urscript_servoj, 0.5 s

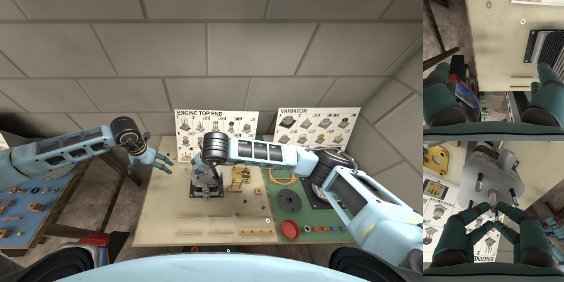R joints 59 21 -79 116 -134 89 150, 403 33 1028, 30 19 -93, -47 88 3, 10, tips 19 -14 130, 19 13 131, -19 7 129, -19 -7 129. L joints 70 65 -86 120 -104 82 -35, 398 246 1004, -1 0 -100, 0 -100 0, 112, tips 19 77 124, 19 -77 124, -19 -77 124, -19 77 125. Torso joints 832. Base. Head 0 52. Camera 129 2 1525, 62 0 -79, 0 -100 0
servoj([1.0321, 0.3750, -1.3752, 2.0175, -2.3392, 1.5575, 2.6109]) # right
rq_move(231) # right
set_thumb([0.019, -0.014, 0.130]) # right
set_index([0.019, 0.013, 0.131]) # right
set_middle([-0.019, 0.007, 0.129]) # right
set_ring([-0.019, -0.007, 0.129]) # right
servoj([1.2242, 1.1432, -1.4978, 2.0885, -1.8127, 1.4367, -0.6176]) # left
rq_move(0) # left
set_thumb([0.019, 0.077, 0.124]) # left
set_index([0.019, -0.077, 0.124]) # left
set_middle([-0.019, -0.077, 0.124]) # left
set_ring([-0.019, 0.077, 0.125]) # left
set_torso([0.832])
set_base([0.000, 0.000, 0.0000])
set_head([-0.0009, 0.9010])

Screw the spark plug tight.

servoj([1.1435, 0.4216, -1.3805, 1.8050, -1.7496, 1.3614, 1.0648]) # right
rq_move(217) # right
set_thumb([0.019, -0.017, 0.130]) # right
set_index([0.019, 0.017, 0.131]) # right
set_middle([-0.019, 0.015, 0.130]) # right
set_ring([-0.019, -0.015, 0.130]) # right
servoj([1.2240, 1.1435, -1.4978, 2.0879, -1.8125, 1.4364, -0.6186]) # left
set_thumb([0.019, 0.078, 0.124]) # left
set_ring([-0.019, 0.077, 0.124]) # left
set_base([0.000, 0.000, 0.0002])
